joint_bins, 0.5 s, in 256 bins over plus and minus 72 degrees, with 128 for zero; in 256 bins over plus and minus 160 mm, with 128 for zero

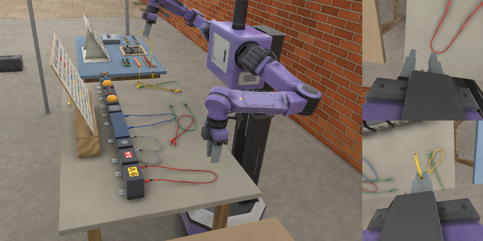R joints 61 93 148 120 -37 -125 71, 411 -403 1138, 26 0 -97, 3 -100 0, 3. L joints 126 109 58 108 -59 -119 43, 358 549 948, 0 0 -100, 2 -100 0, 30. Torso joints 762. Base. Camera 744 1380 1569, -27 -84 -47, -96 28 5

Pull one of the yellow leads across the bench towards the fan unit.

128 128 128 128 128 128 128 0 128 128 128 128 128 128 128 81 128 128 128 128
